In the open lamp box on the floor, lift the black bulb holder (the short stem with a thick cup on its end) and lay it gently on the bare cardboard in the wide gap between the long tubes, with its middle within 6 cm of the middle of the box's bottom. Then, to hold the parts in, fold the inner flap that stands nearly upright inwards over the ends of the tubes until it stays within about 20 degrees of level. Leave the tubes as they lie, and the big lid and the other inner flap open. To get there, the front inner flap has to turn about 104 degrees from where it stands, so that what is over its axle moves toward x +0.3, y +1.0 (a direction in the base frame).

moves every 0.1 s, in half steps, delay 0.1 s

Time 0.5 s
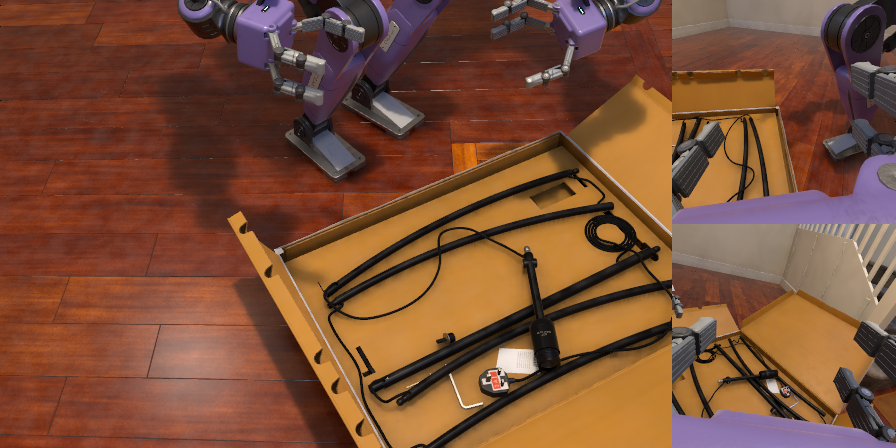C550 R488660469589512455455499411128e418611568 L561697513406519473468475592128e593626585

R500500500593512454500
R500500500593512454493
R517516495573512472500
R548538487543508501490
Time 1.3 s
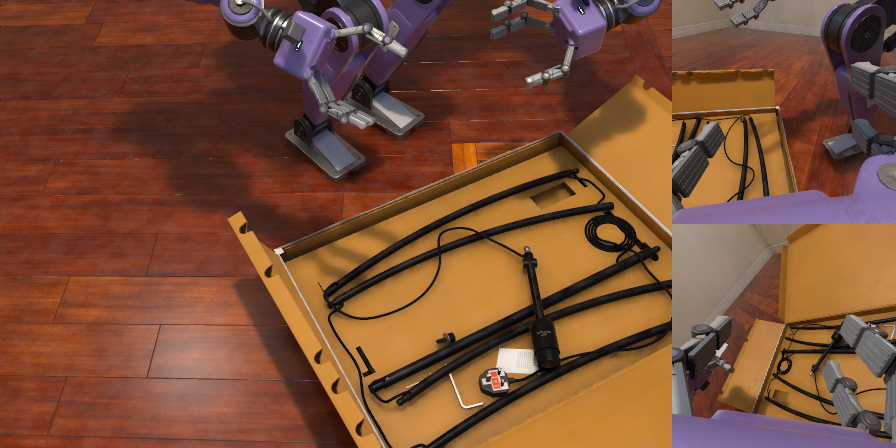C550 R504673465583534456448574459105e404609548 L561697514406519473468475592128e593626585

R580564480523506529500e500496263
R576568479523506529490
R574570481524504532500
R576568479524504532490
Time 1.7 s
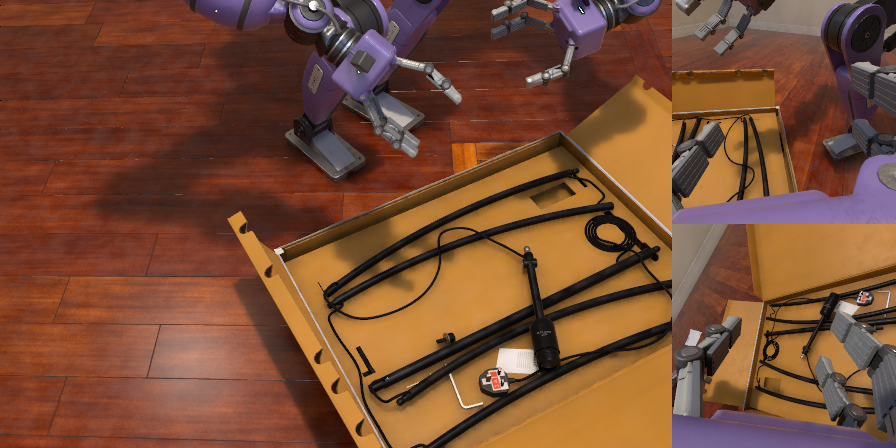C550 R523688460572557460432568474088e404610503 L561697513406519473468475592128e593626584

R576568479524504532500
R579566482524504530490
R580564480524504530500
R581564482524504530491
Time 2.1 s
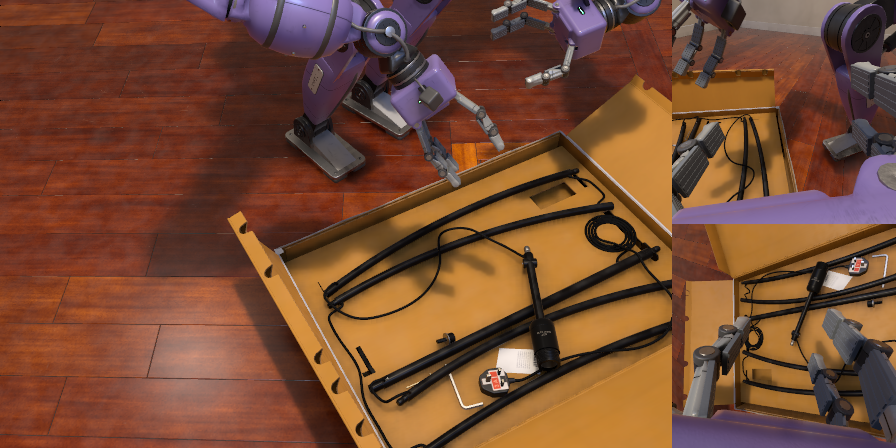C550 R539703455555577469417555488072e428614473 L561697513406519473468475592128e593626584

R581562482525506528500
R581560484525506528500e639514470
R560540488518504520500e602512491
R527514497e539514510
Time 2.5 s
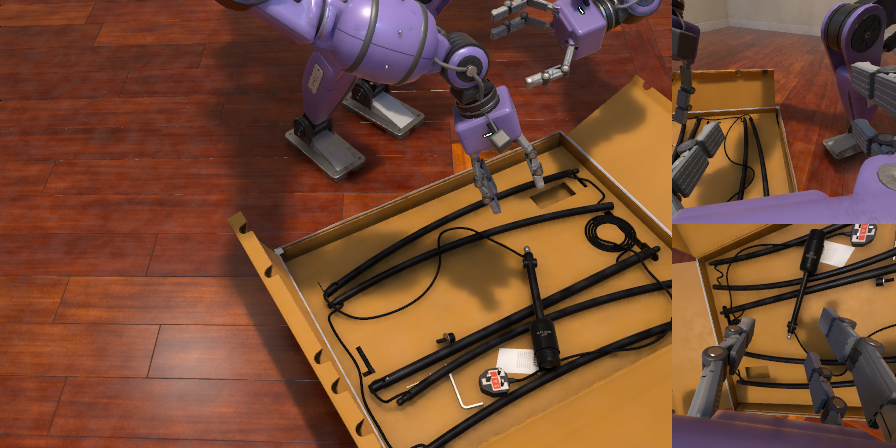C550 R557717451537591482407538500064e458617462 L561697513406519473468475592128e593626585

Re497518522
R502504500502500502496e499520524
R522516494505502507500e533518519
R530526494508502510500e555512511
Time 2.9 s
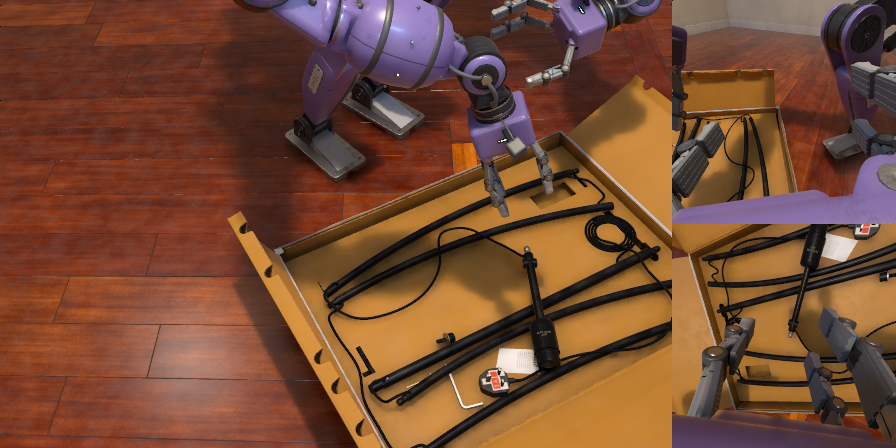C550 R559719450534593485406535501064e463621465 L561697513406519473468475592128e593626585

R519514496
R504502499
R500500500500500500500
hold
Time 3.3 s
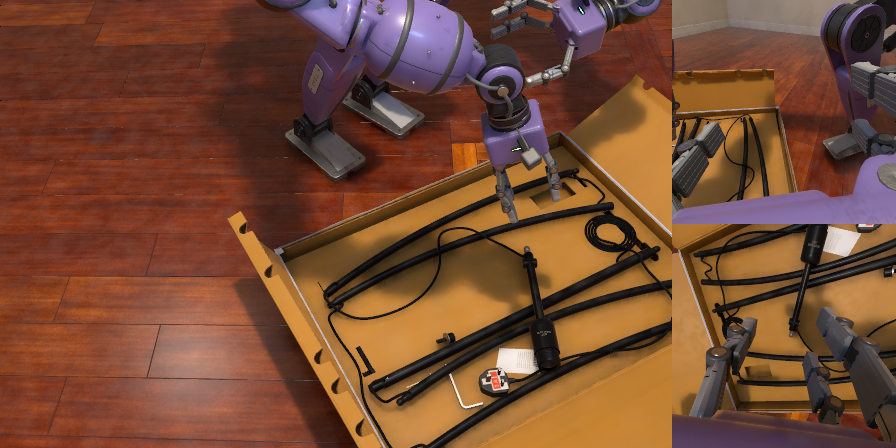C550 R562721450530595488405531503060e470622467 L561697514406519473468475592128e594626585

hold
hold
R498502500 L500502500
R498512502e501508496 L498512500e500510500
R498526502e500522492 L498526502e501526504
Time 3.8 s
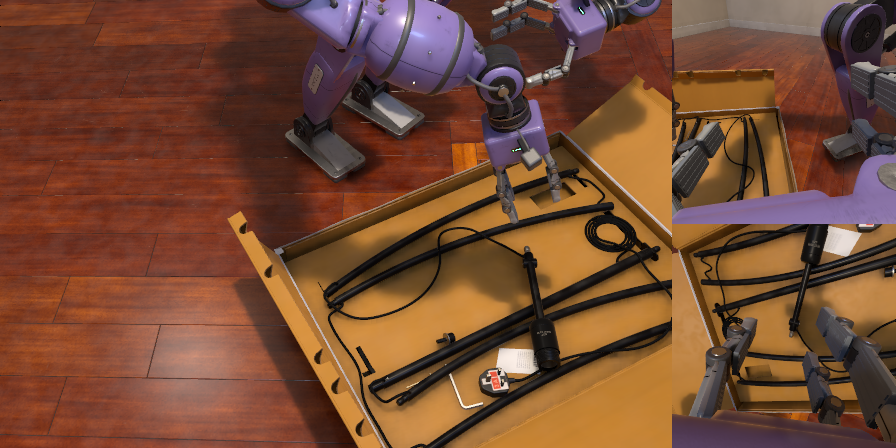C550 R562722450530595488405531503060e471622467 L561697513406519473468476592128e593626584

R498540502502500500500e500538490 L498538502e503542507
R498550502e502544490 L500548502e504548501
R500552502e504546491 L500552500502500500500e503548496
R500544500e500544490 L502544500e505546503
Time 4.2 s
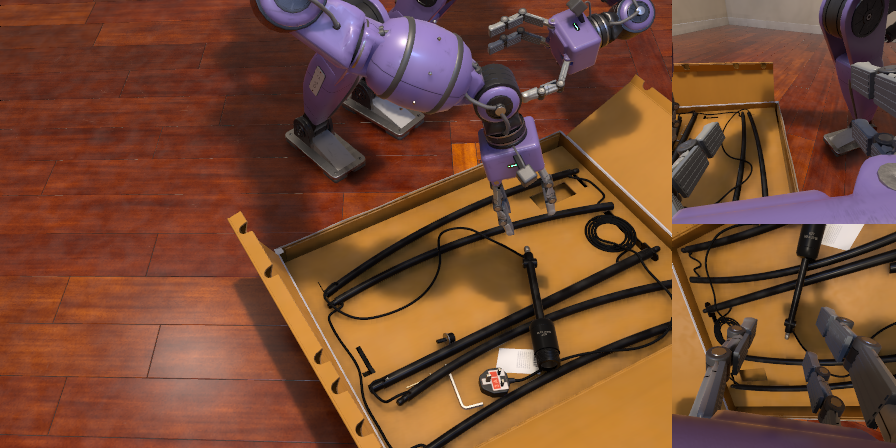C550 R562732450530595489405531504060e471629465 L560707514406519473469475592128e594634585

R500538500e498544489 L500538500e509544508
R500538500e498544489 L500538500e508544510
R500540498e498544489 L500538498e507546508
R502536498e499544487 L500538500e508544510
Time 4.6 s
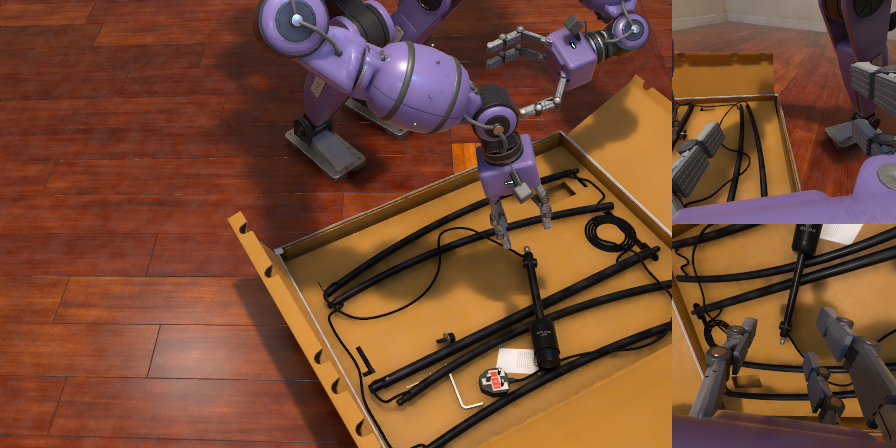C550 R562741450530595489405531504060e471639463 L560716514406519473469474591128e595644586

R502536498e499544487 L500538500e509544508
R502536500e499542487 L502538500e509544508
R500536498e499542487 L502538498e508544510
R500534498e497542487 L500534498498500500500e508544512
